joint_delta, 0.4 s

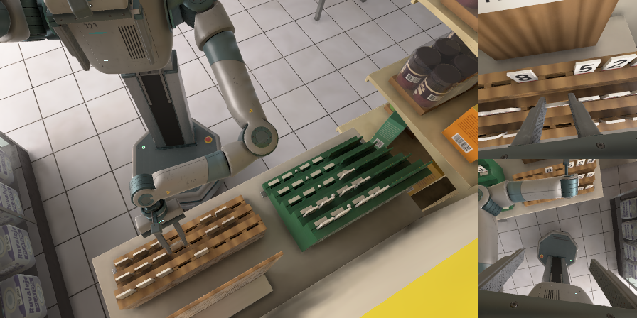R joints 133 10 -80 101 -44 96 -82, 359 52 643, 0 0 -100, 0 -100 0, 128. L joints 67 20 -83 98 43 -94 95, 672 77 153, 41 15 -90, 35 -94 0, 43. Torso joints 829. Base. Camera 867 236 1150, -42 7 -90, 14 99 1

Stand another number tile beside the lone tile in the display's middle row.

R500500500500500500500500 L510596527634533453511490 B500500500
